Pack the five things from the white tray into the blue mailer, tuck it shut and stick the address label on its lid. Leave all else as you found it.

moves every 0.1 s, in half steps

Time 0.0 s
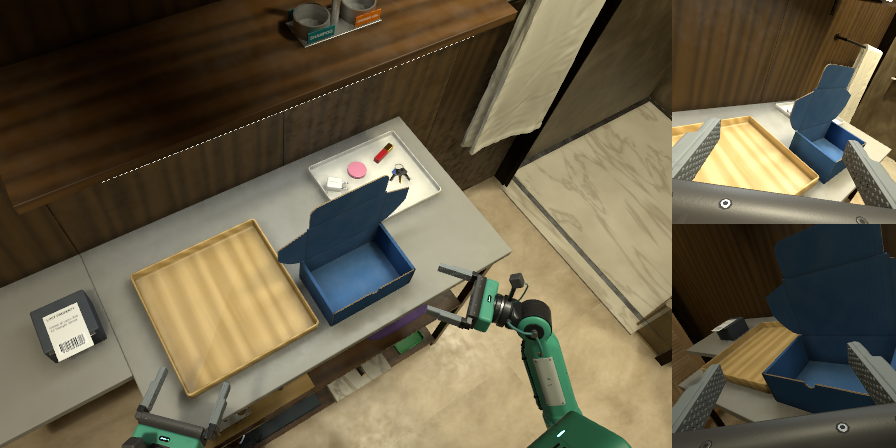C559 R572771373407507535536517592110e663828295 L455754319526508596596487475110e479824226

R503498499 L503498499
R503496499 L503496499
R501488498e500490500 L503488499e500490500
R501478498e499478497 L501476496e502478501
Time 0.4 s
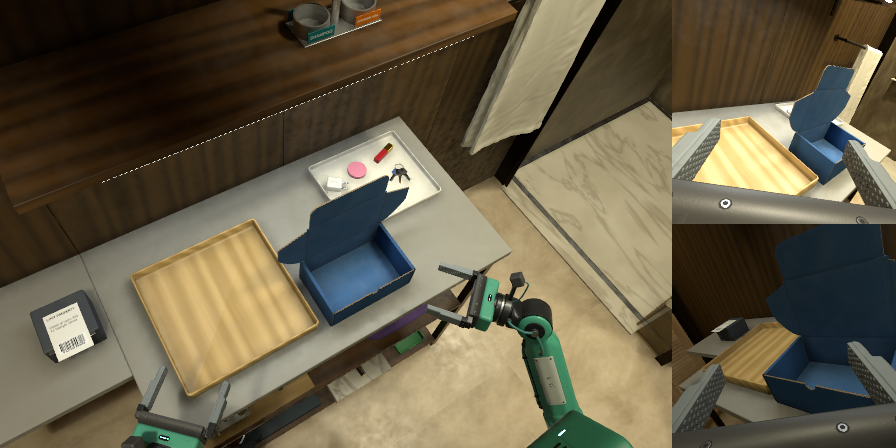C559 R572769373407507535536517592110e663827295 L455753319526508596596487475110e479823226

R503466497e499466497 L501466496e502466501
R503458497e500460500 L503458497e500460500
R501450498e501456504 L503450499e493454502
R501448498e499456508 L503446499e489454502
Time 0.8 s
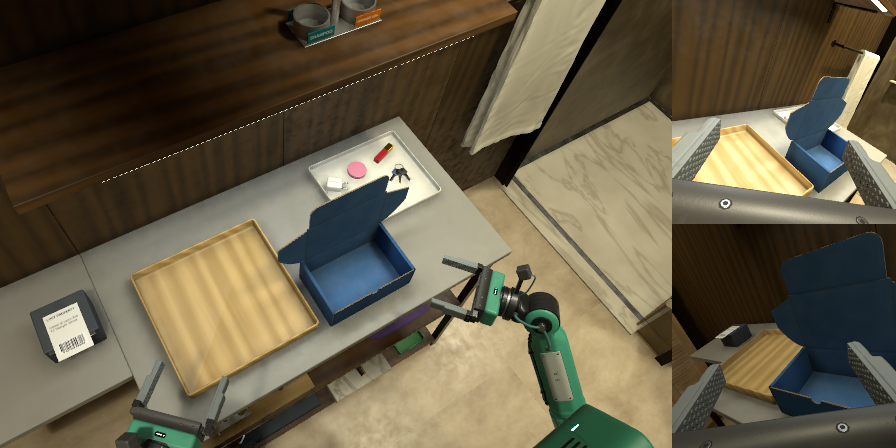C559 R572759373407507535536517592110e663819296 L455743319526508596596487475110e478815226

R503452499e501458504 L501450498e493456502
R503454499e499458504 L501454498e496458501
R503458499e500460500 L503458497e502460501
R501458496e500460500 L503458497e502460501
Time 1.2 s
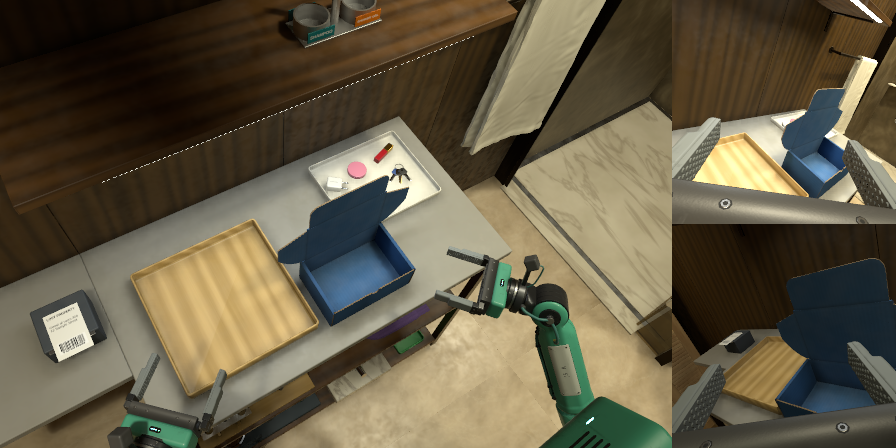C559 R572750373407507535536517592110e662809296 L455734319526508596596487475110e477806226

R501456496e500458500 L503456499e500458500
R503458499e500458500 L501458498e502458501
R503458499e500458500 L501458498e502460501
R503456499e500458500 L503456497e500458500
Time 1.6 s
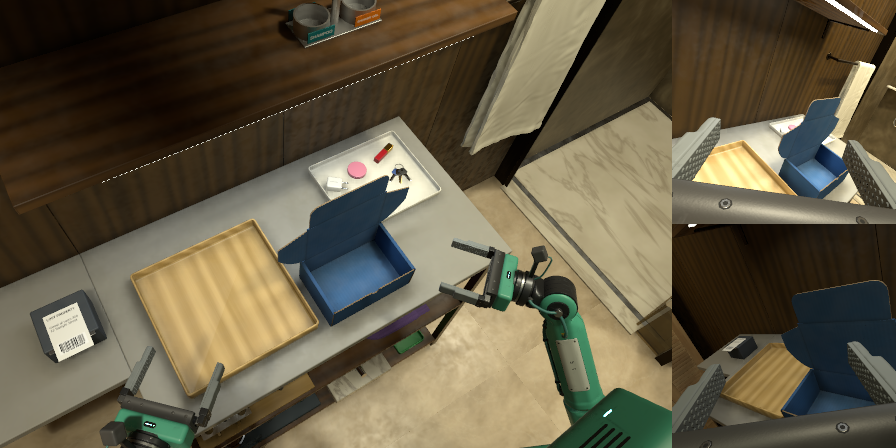C559 R572741373407507535536517592110e662800296 L455724319526508596596487475110e477796226

R501456498e499458502 L503454497e498458499
R501456496e499458502 L503456499e497458501
R501460496e501460498 L503460499e502460501
R503458499e500460500 L501458498e502460501
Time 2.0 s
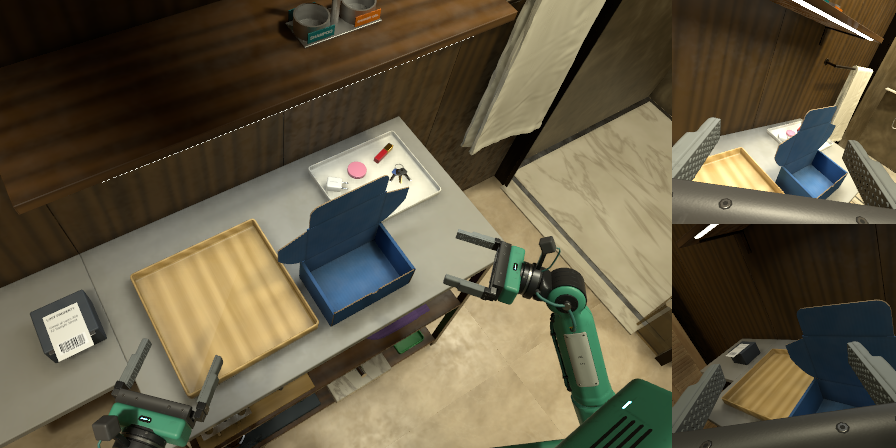C559 R572732373407507535536517592110e663791296 L455715319526508596596487475110e477787226

R503458499e500458500 L501458496e502460501
R503456499e500458500 L503456497e500458500
R503456497e500458500 L503456497e500458500
R503458497e500460500 L503458499e500460500
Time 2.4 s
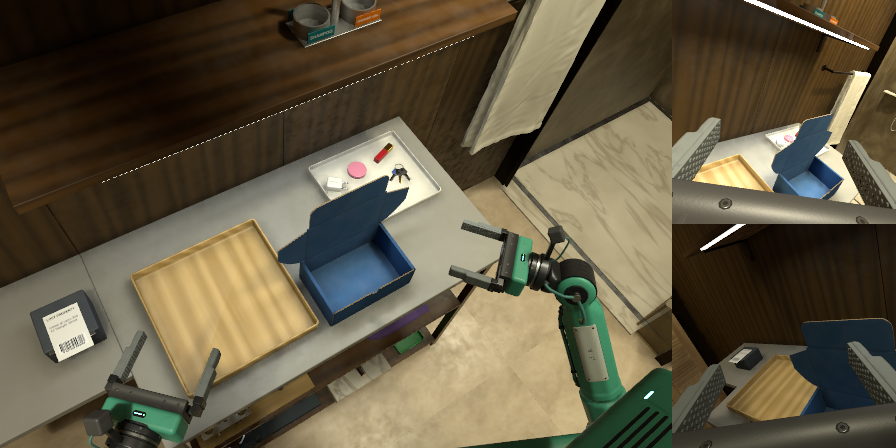C559 R572723373407507535536517592110e663782296 L455706319526508596596487475110e477778226

R501462498e501460498 L503460499e502460501
R501468498e501462492 L503468499e511462499
R503478497e501470492 L501478496e513472498
R503488497e499486496 L501488496e506486500
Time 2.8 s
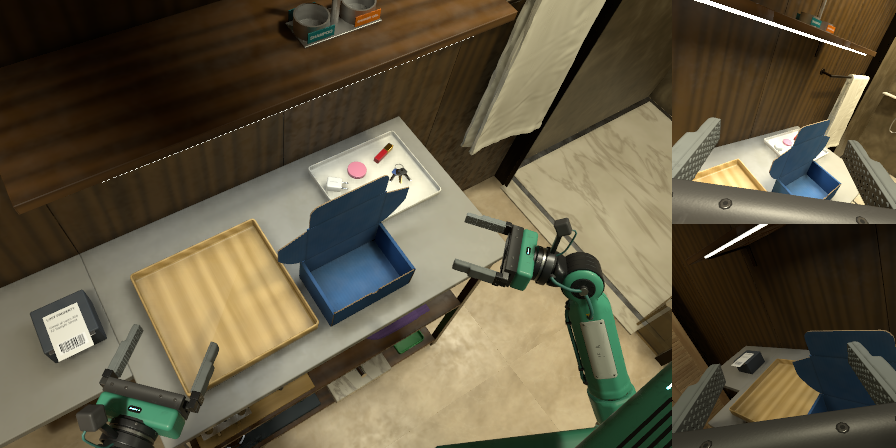C559 R572717373407507535536517592110e663774295 L455701319526508596596487475110e479771226

hold
L503496499
hold
hold
hold
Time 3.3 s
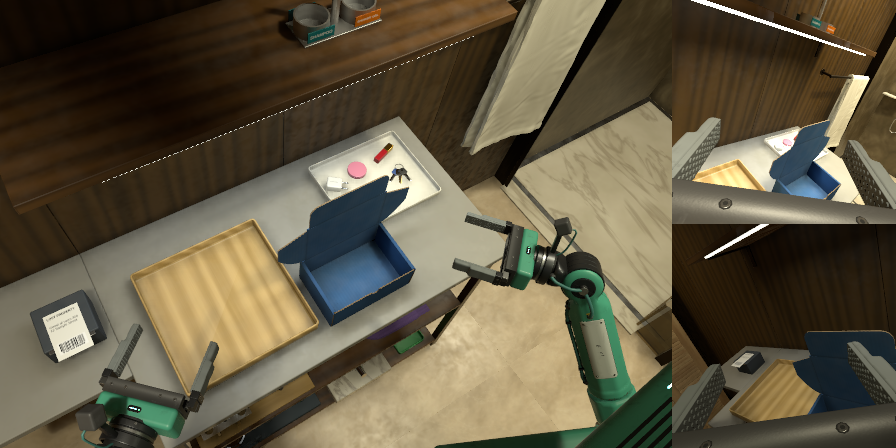C559 R572717373407507535536517592110e663774295 L455701319526508596596487475110e479770226

B502497502
B507491507
B514483514
B520475521
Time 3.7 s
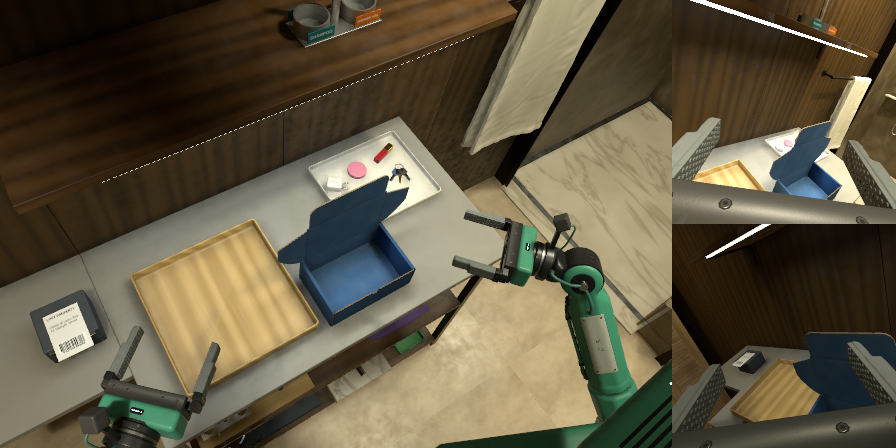C559 R572716375406507533534517593110e665774300 L456701318524507597596487477110e483770227

B526468527
B531462532
B536456537
B539452541
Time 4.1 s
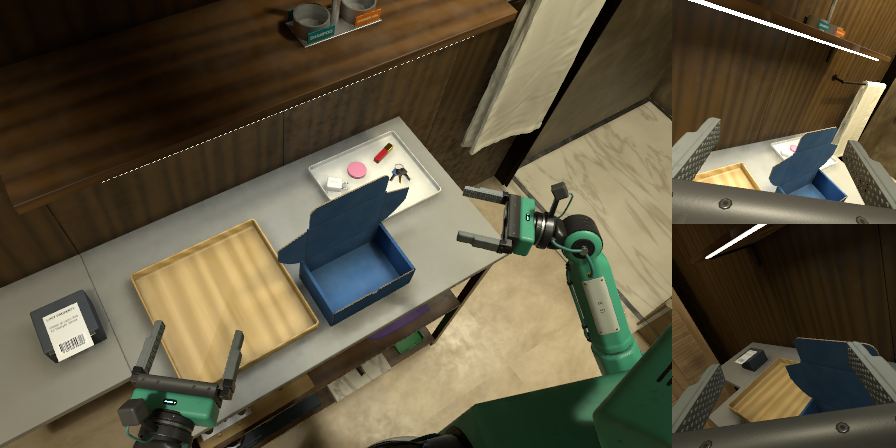C559 R575717390403507524525517595110e673774323 L464700322515508599598487486110e499770233

B542450543
B543449544
B544448544
R501498498 B543448544
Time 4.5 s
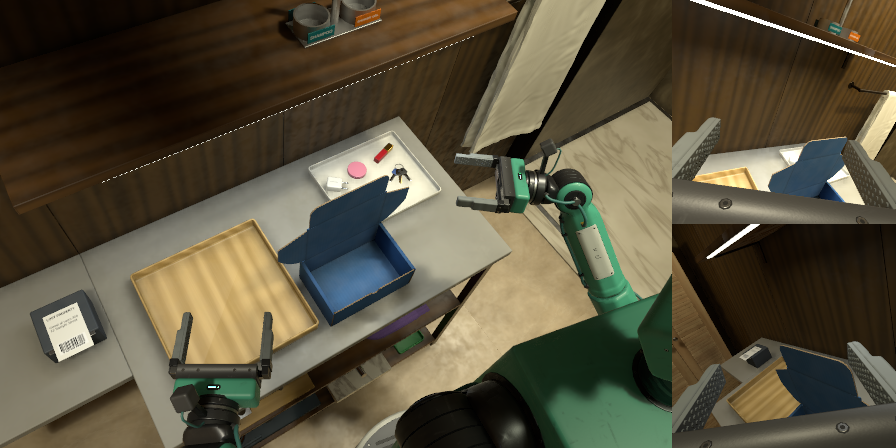C559 R574717410401507511512517598110e681774356 L474700328502508600599487499110e520770244

B541451542
B538454539
B533459534
B528465530
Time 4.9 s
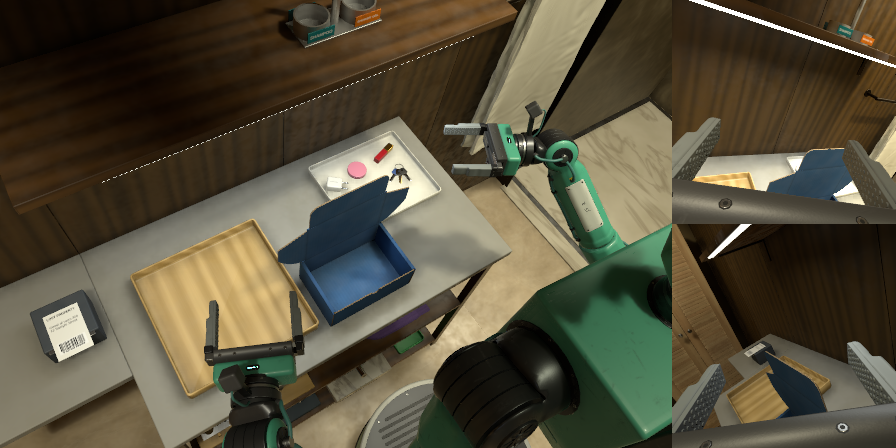C559 R573717428400507499501517598110e685774386 L483700335490508599599487511110e538770256

B523471525
B518478518
B511487511
hold
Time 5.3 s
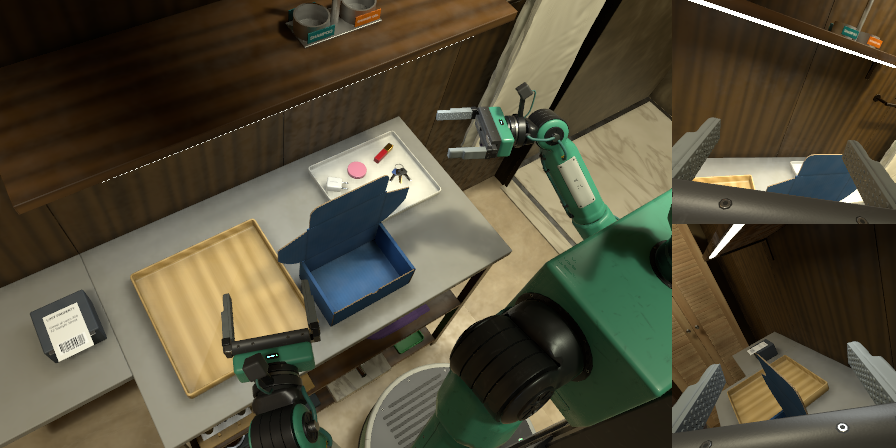C559 R571717436400507494495517598110e685774401 L487700338484508598598487517110e546770263

hold
hold
hold
hold
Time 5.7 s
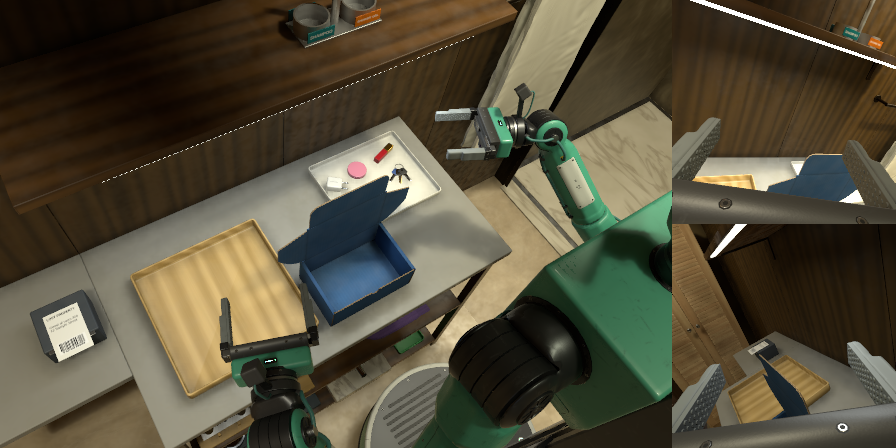C559 R570716435400507494495517598110e685774401 L486700336484507598598487517110e546770263

hold
hold
hold
hold
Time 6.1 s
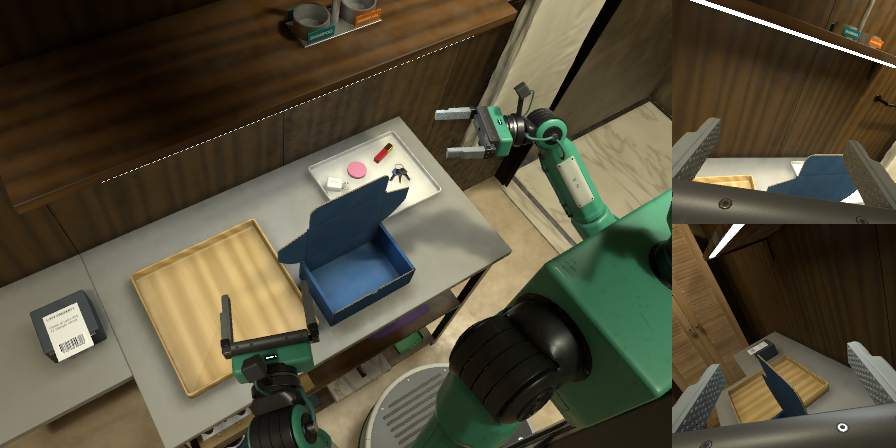C559 R570717435400507494495517598110e685774401 L486700337484508598598487517110e546770263

hold
hold
R501496496
R496490488503496503500
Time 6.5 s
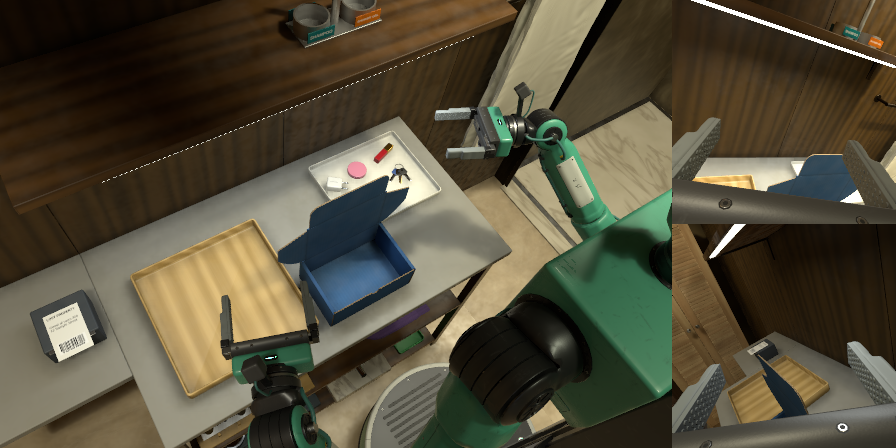C559 R570716435400507493494517598110e684774401 L486700337484508598598487517110e546770263

R489482477504490506500e498492518
R482476466506486506500e498488531
R478470454509482510500e496484537
R475466443511476512500e493482544
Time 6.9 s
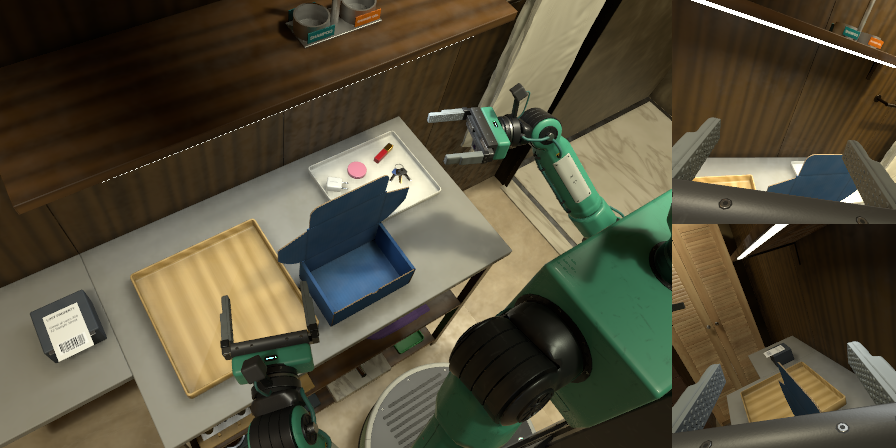C559 R566712428401502484484512598110e684772407 L486700337484508598598487517110e546770263

R472462433513472513500e491476552
R473462425513470513500e491470558
R477464418511470512500e492464561
R481470413511468512500e492458565
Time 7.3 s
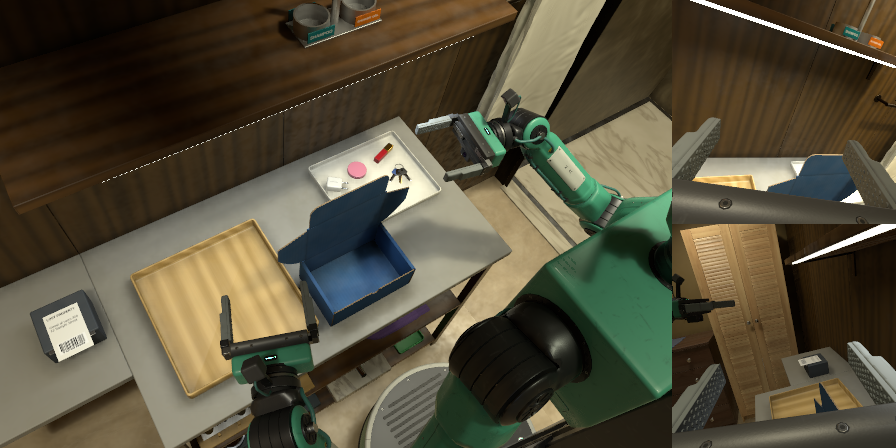C559 R560704412407496463463501593110e682765419 L486700337484508598598487517110e546770263

R484474412511466512500e493452569
R489484416507468511500e494444572
R493494421506470508500e497438575
R497504429503472503500e498432573
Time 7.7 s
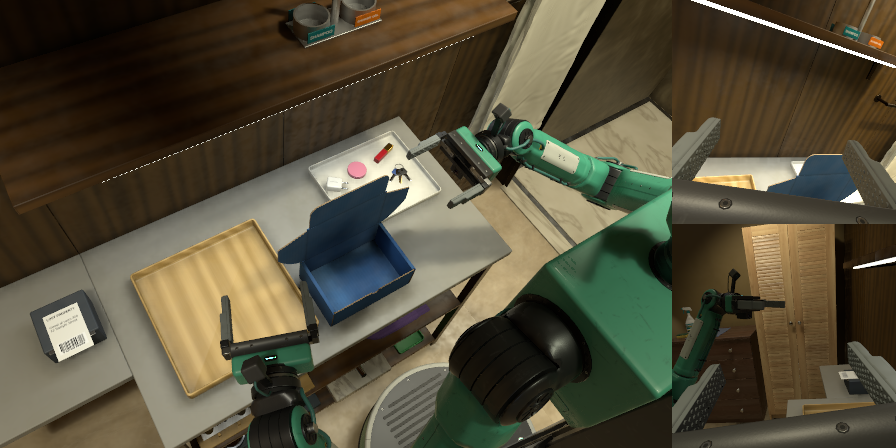C559 R556701394419492442443492582110e680754434 L486700337484508598598487517110e546770263

R499514441503478499500e500424572
R500528456501484496500e504418567
R503538472501488492500e508414564
R507546486500494487500e511410559
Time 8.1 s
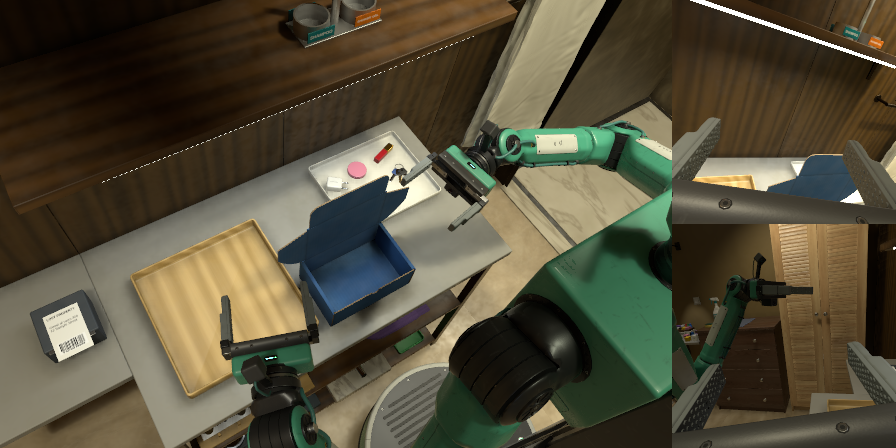C559 R556708384427496432432494573110e681736449 L486700337484508598598487517110e546770263

R512556496501498484500e515406554
R516562508503504480500e520404547
R521570524506510477500e525406538
R525574543507516475500e529406531
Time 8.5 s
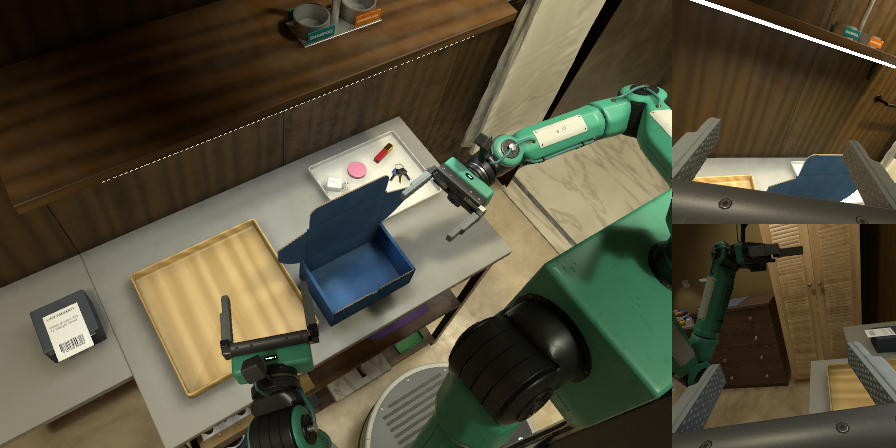C559 R559723388424509435435503576110e685717459 L486700337484508598598487517110e546770263

R528578560507520473500e531406526
R534580573510524472500e531406519
R541580584512528472500e533408514
R549578591512530470500e535414508
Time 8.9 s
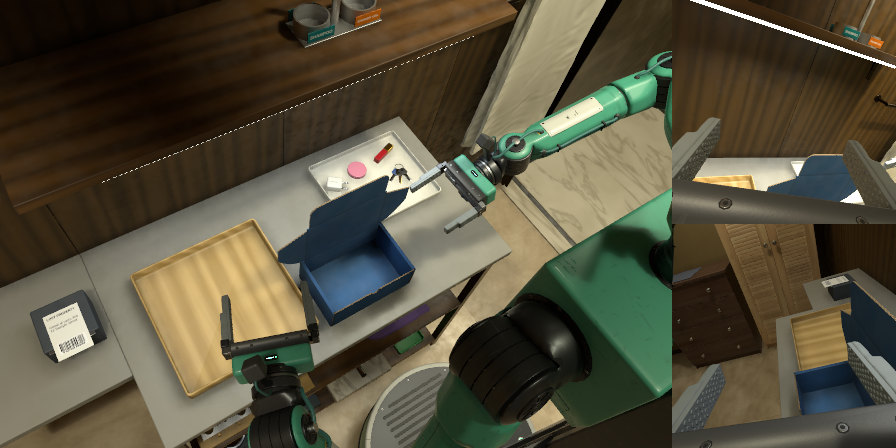C559 R566741405417529452453509588110e693697463 L486700337484508598598487517110e546770263

R557574598512532470500
R565568599514532471500
R570564596514532471500e534428495 Le498500499
R572556591512530470500e532440492
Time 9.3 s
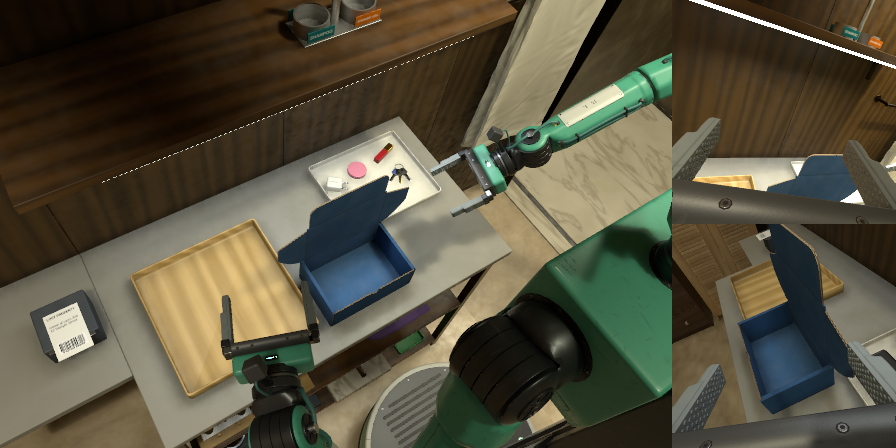C559 R580755426417550476477508597110e702682462 L486700337484508598598487517110e546770263

R577552584512528472500e533448490
R576542573510524476500e525450490
R571536563508522477500e520458490
R565530552507518479500e520468490
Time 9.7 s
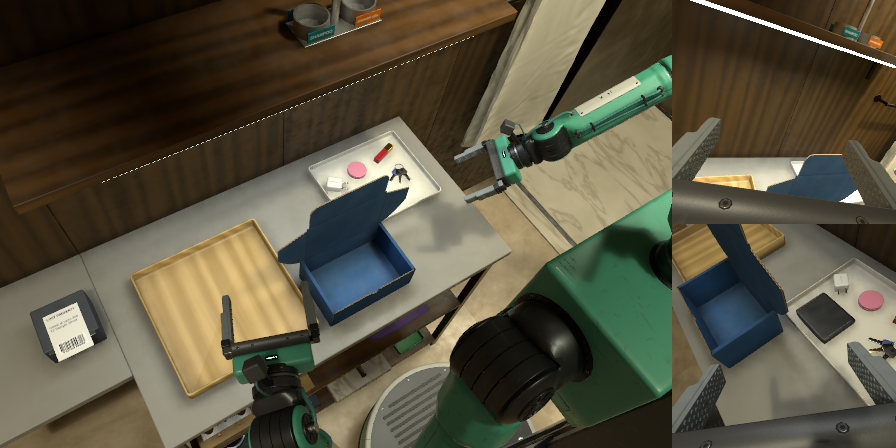C559 R596765442425566495496503600110e709673460 L486700337484508598598487517110e546770263

R556522540506516483500
R546516531505514487500
R537512521504510489500
R525508513503506492500
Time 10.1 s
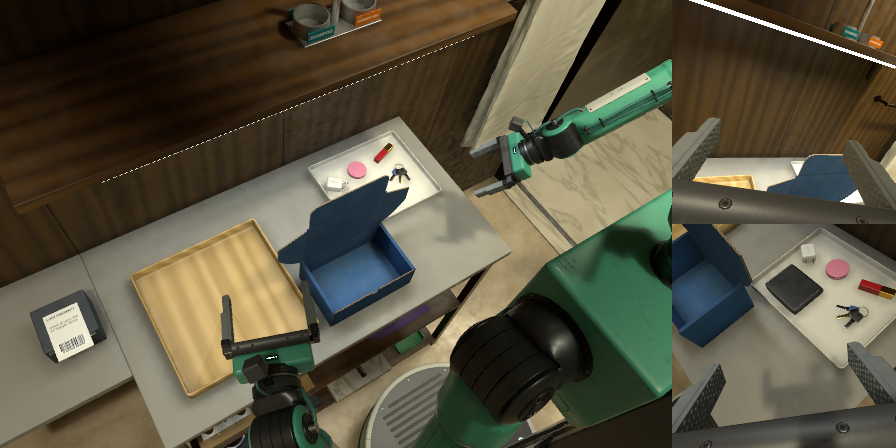C559 R606768449431572503505500600110e713668458 L486700337484508598598487517110e546770263

R513504506e501500498
Re500502500
hold
hold
hold
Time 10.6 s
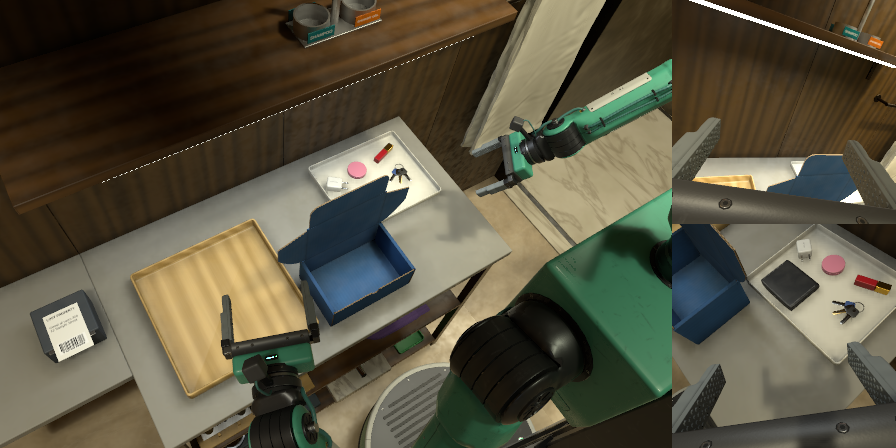C559 R606769449432573504505500600110e713668458 L486700337484508598598487517110e546770263

hold
hold
R501496496
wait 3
R492502504
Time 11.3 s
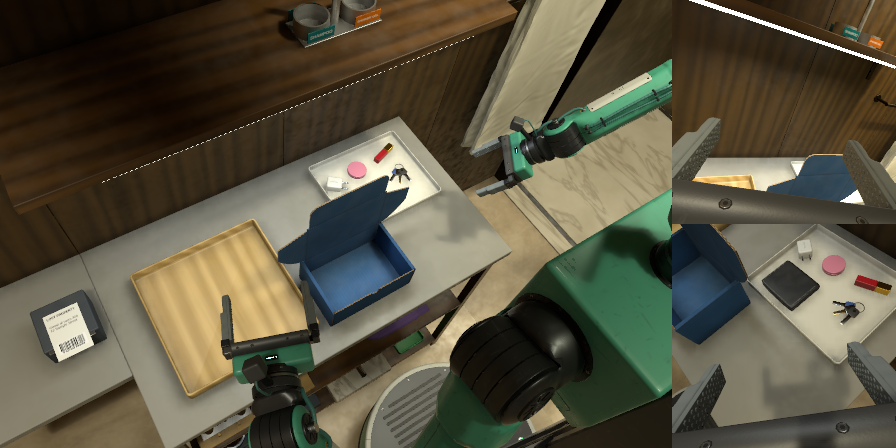C559 R606769449432573504505500600110e713667458 L486700337484508598598487517110e546770263

R479504512
R457510525
R438514538
R427518545
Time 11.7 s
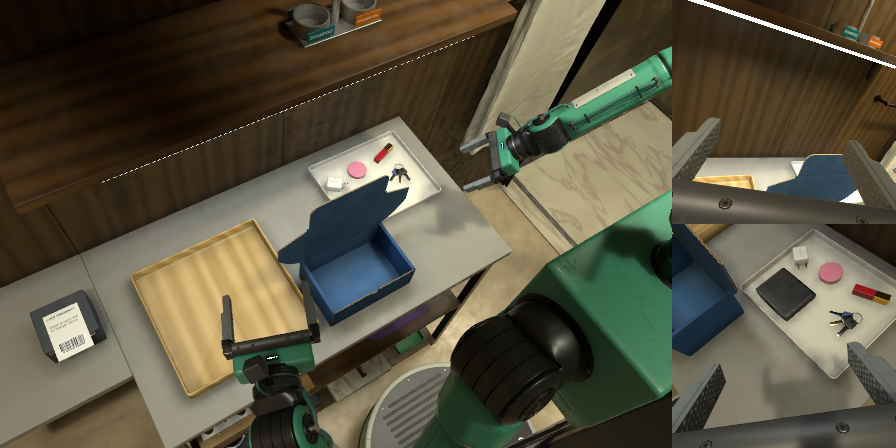C559 R598771455432573504505500600110e704668461 L486700337484508598598487517110e546770263

R422518549500500500500
R422520547
R422518547
R429518545
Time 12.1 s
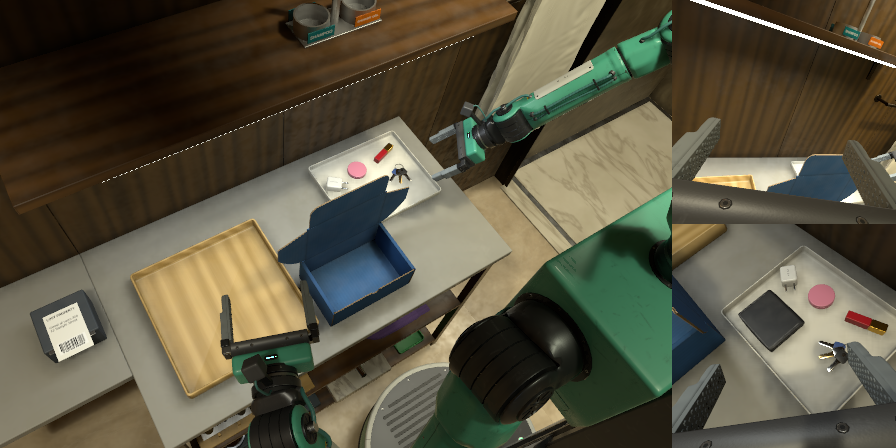C559 R580776465432573503505501600110e684670465 L486700338484508598598487517110e546770263

R435514541
R452510530
R473506518
R490502509500502500500
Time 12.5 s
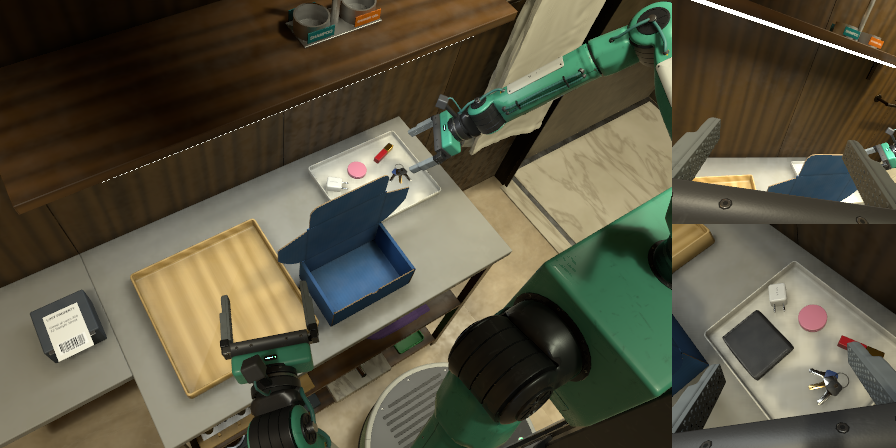C559 R569779472432573503505500600110e672672465 L486700337484508598598487517110e546770263

hold
hold
hold
hold
hold
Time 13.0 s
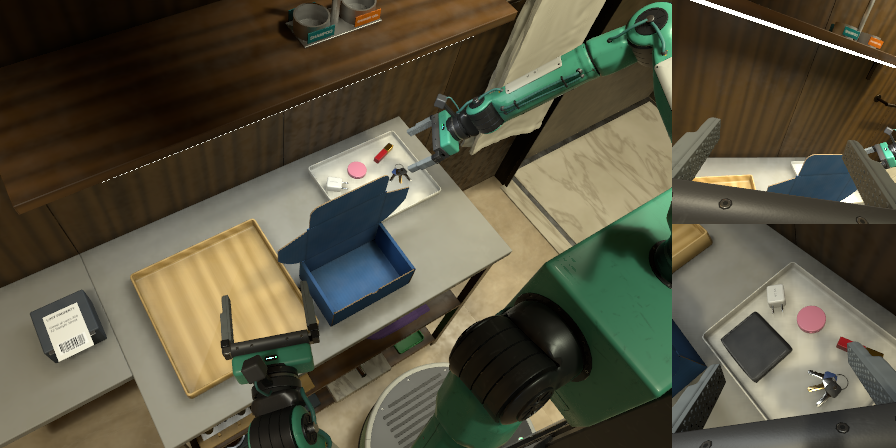C559 R569779473432573504506501600110e671672465 L486700337484508598598487517110e546770263

hold
R504498499
hold
hold
hold
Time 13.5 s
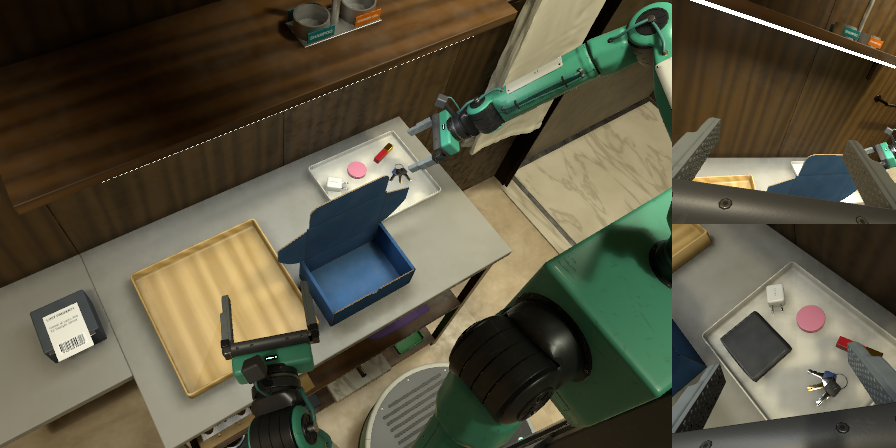C559 R569779473432573504506501600110e671672465 L486700337484508598598487517110e546770263

R495506496500496500500
R488514492500488500497
R479526482500480500500
R470538477499472502497
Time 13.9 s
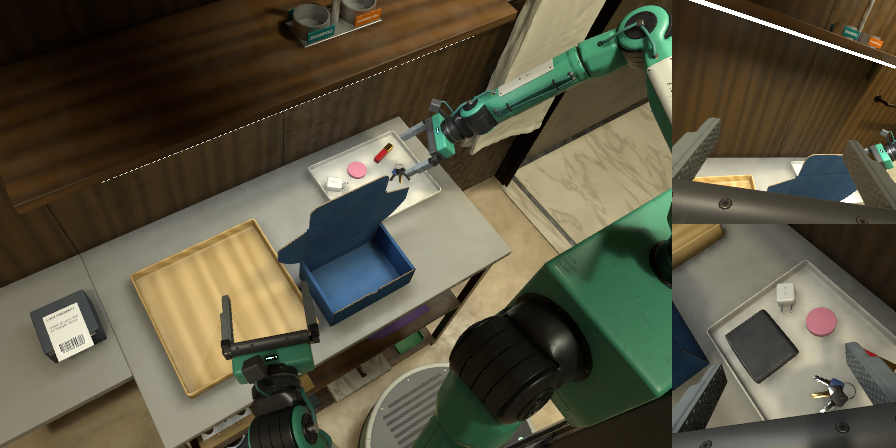C559 R565783470432573496495501600104e667674465 L486700337484508598598487517110e546770263

R463544472501468503500e442538495
R461546472501466503500
R462546470499464502500
R464546471499464502495e443556487
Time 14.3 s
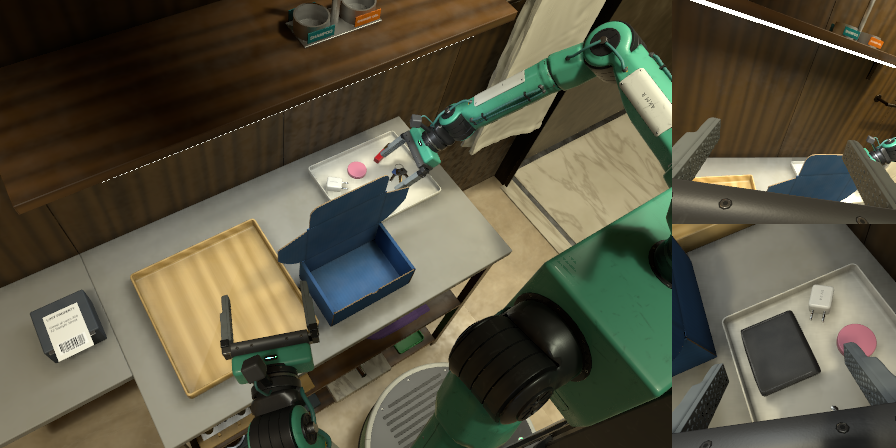C559 R556794464434572478468501595099e654682464 L486700337484508598598487517110e546770263

R465544473501466503500e458564486
R470540477499470502500e465564484
R477530481499478502500e469552485
R487520487500486500500e481536489
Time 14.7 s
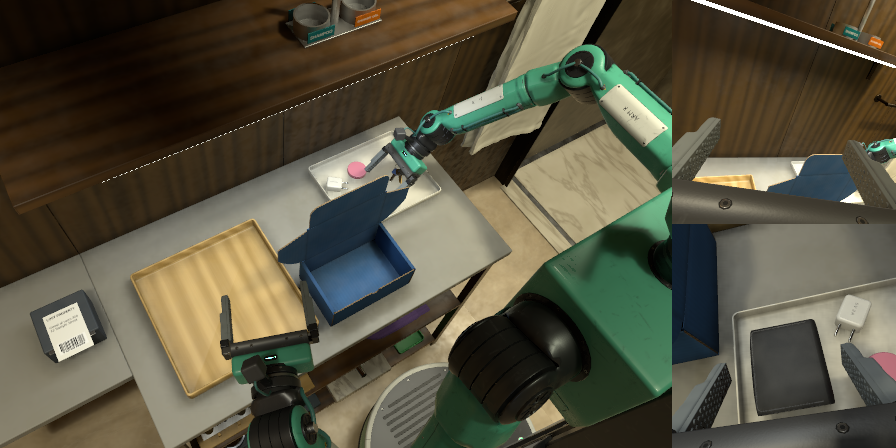C559 R550802460439571465450500587099e646695461 L486700337484508598598487517110e546770263

Re491518495
R503500499
hold
hold
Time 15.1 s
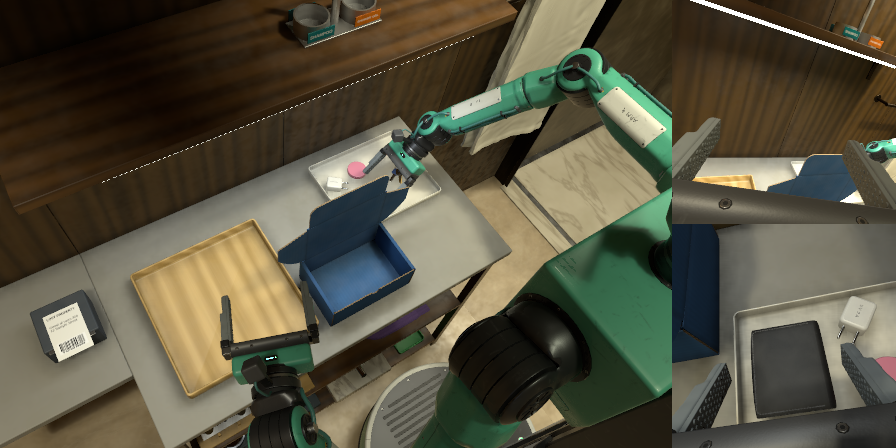C559 R550803460440571464449500586099e645697460 L486700337484508598598487517110e546770263

R497510497501500503500
R490522492e496538492
R481538487e493560485
R479550486e484566478
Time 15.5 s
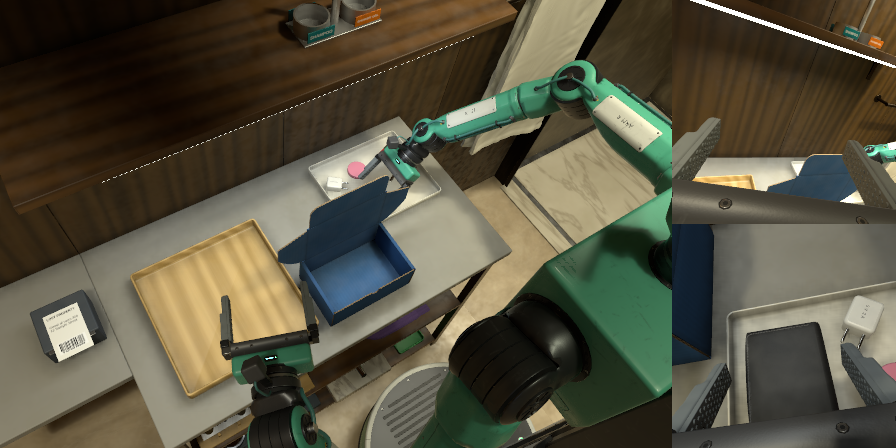C559 R546809458439571464449500586099e645704458 L486700337484508598598487517110e546770263

R483548488
R488538492
R491528495
R498522495
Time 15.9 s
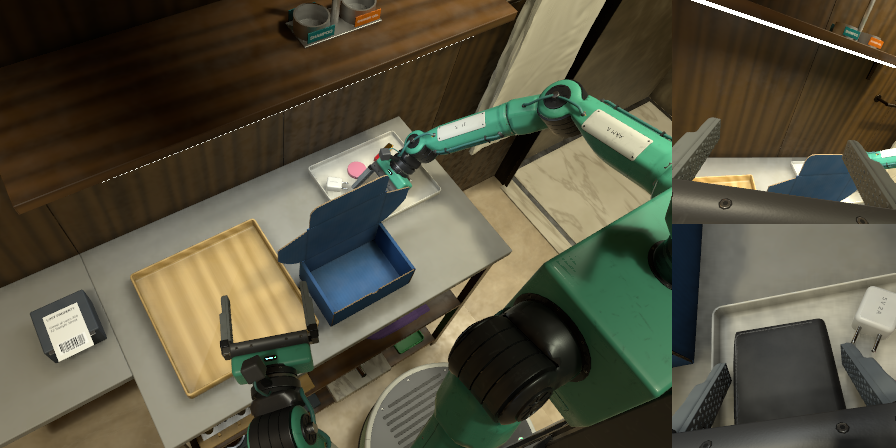C559 R543817456439571464449500586099e641713454 L486700337484508598598487517110e546770263

R501510498
hold
hold
R503498499500500500481
hold
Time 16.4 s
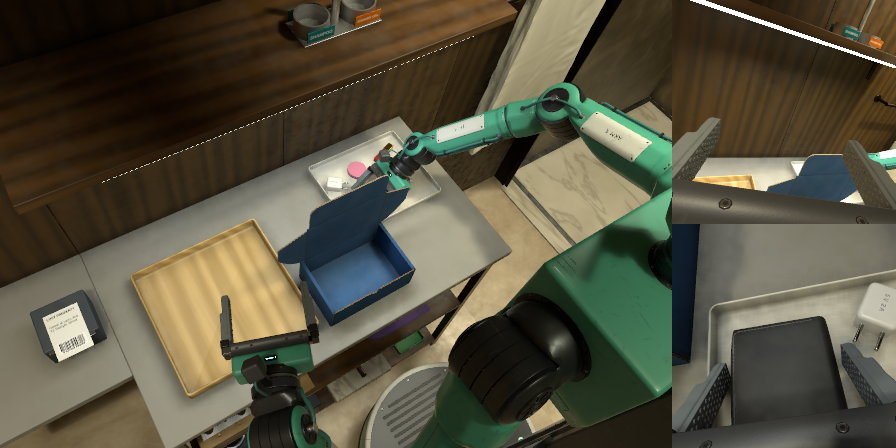C559 R543818456439571464449500586099e640715453 L486700337484508598598487517110e546770263

hold
hold
hold
hold
R503484499
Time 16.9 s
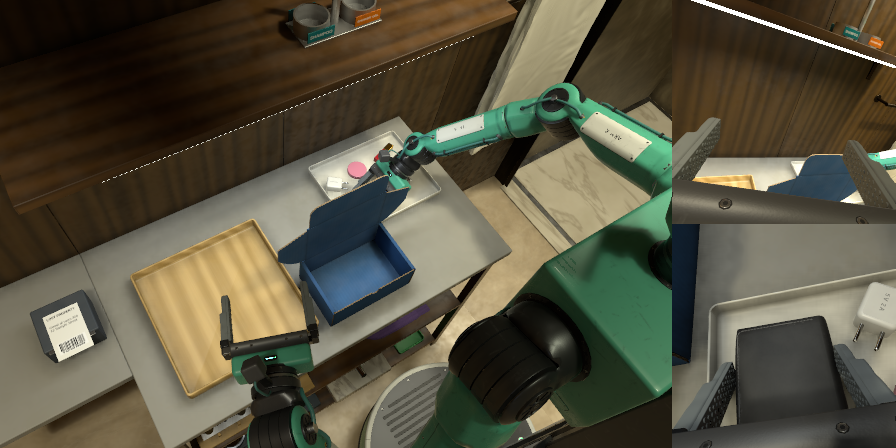C559 R543818456439571464449500586087e640715453 L486700337484508598598487517110e546770263

R504466499
R516442508500506500500
R535432516500512500500
R563454532499520497500
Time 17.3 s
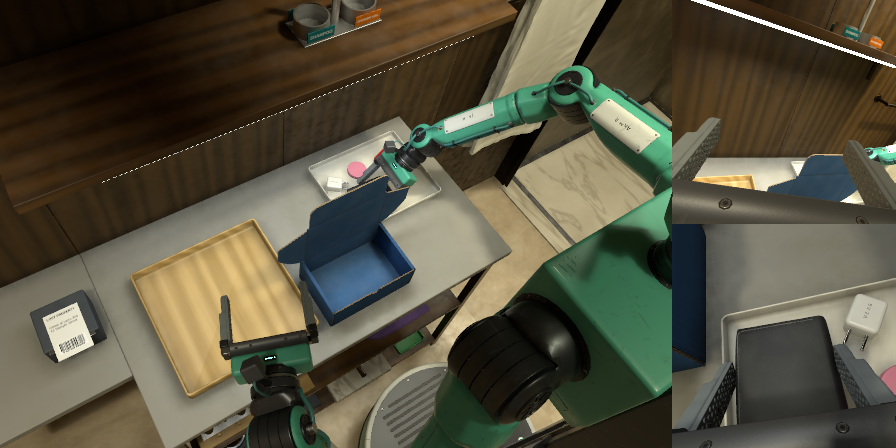C559 R546808458438571468453499588087e647705459 L486700337484508598598487517110e546770263

R586488540497528497500e574470525
R591502531497534497500
R588502515499538496500
R575490486499538496500
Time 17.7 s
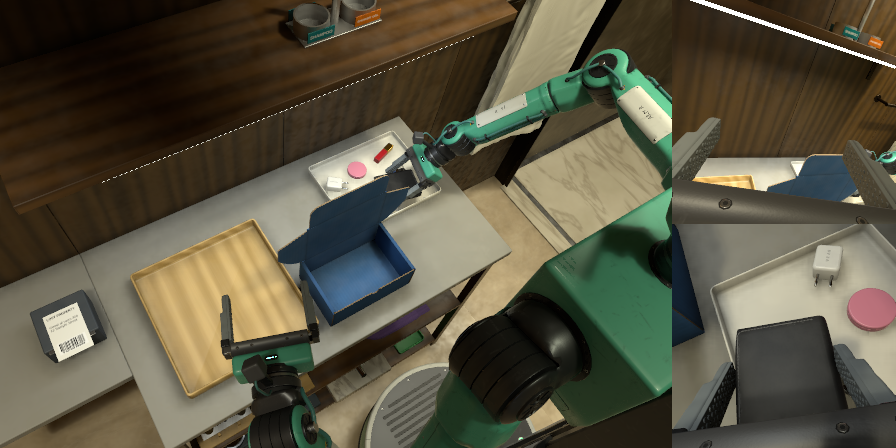C559 R565807465434573482476502597087e664699464 L486700338484508598598487517110e546770263

R561478460498536495500
R548470434498534495500
R539462418498534495500
R535460411498534495500e518480502
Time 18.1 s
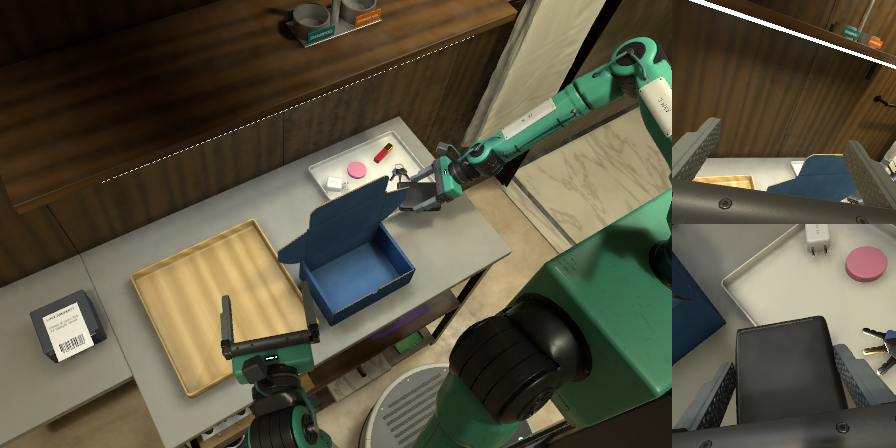C559 R576801452434575499503504600087e674692465 L486700337484508598598487517110e546770263

R531462411498534495500e522504499
R522462410498536495500e520528496
R514466412498536493500e498538495
R490472418499536496500e458540494
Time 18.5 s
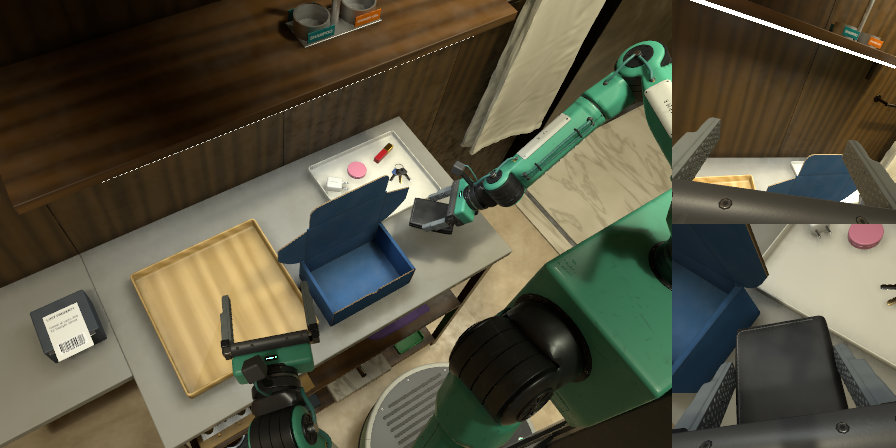C559 R581793433440578515530505595087e677695465 L486700337484508598598487517110e546770263

R466478427499536496500e423542490
R444486434499536496500
R427492443499536496500
R415496447499536496500
